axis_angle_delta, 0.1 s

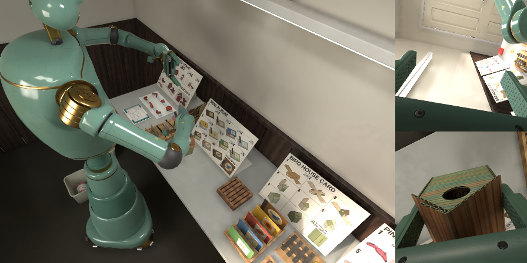R 402 -147 1031, -1 23 -97, 3 97 23, 91. L 449 -11 1372, 2 -100 0, 1 0 -100, 110. Base. Camera 59 -878 1981, 36 59 -72, 89 -46 6

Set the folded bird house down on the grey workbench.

right position: -0.3 -0.4 -4.4; rotation: -1.00 -0.03 -0.05 10.9; gripper: 9.0
left position: 0.0 0.0 0.0; rotation: -0.80 0.54 -0.28 0.1
base: 0.0 0.0 0.0
